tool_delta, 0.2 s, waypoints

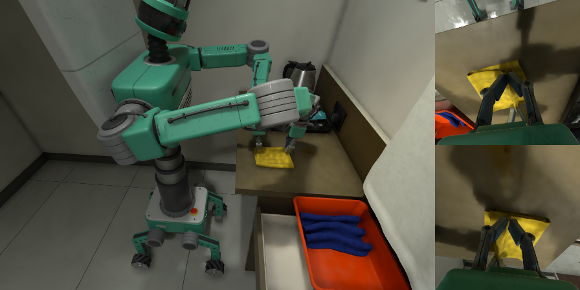R 294 592 682, -9 100 0, -9 -1 -100, 5. L 172 586 694, 14 99 -1, 9 0 100, 4. Base. Camera 1400, 0 64 77, 100 1 0

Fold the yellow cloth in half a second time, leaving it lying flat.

R501502510500500501495 L501500502500500500496 B500500500
